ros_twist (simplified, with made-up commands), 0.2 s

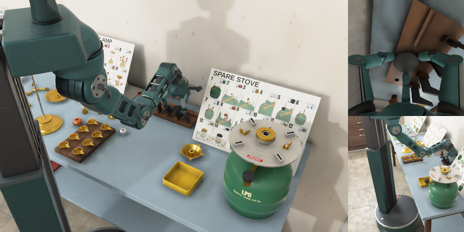R 493 364 21, 0 0 -100, -86 -50 0, 59, tips 0 -37 144, 33 19 143, -33 19 143. Base. Camera 36 -788 928, 28 74 -61, 94 -35 0

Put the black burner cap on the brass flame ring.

twist: {linear: {x: 0.000, y: 0.000, z: 0.000}, angular: {x: 0.00, y: 0.00, z: 0.00}}
gripper: {position: 0.038}
thumb: {thumb_x: 0.000, thumb_y: 0.037, thumb_z: -0.007}
index: {index_x: -0.020, index_y: -0.012, index_z: 0.009}
middle: {middle_x: 0.020, middle_y: -0.013, middle_z: 0.008}
cmd_vel: {linear: {x: 0.000, y: 0.000}, angular: {z: 0.00}}
